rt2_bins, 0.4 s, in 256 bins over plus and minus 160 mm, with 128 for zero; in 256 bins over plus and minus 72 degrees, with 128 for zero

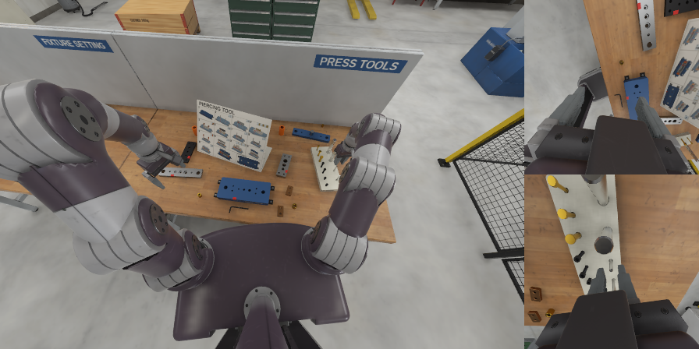R 492 -456 102, 0 0 -100, 4 -100 0, 24. L 358 295 314, 1 1 -100, 82 -58 0, 94. Base. Camera 9 -7 863, 50 -4 -86, -9 -100 0

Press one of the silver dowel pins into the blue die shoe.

0 122 129 115 128 128 128 190 128 128 128 128 128 128 0 128 128 128
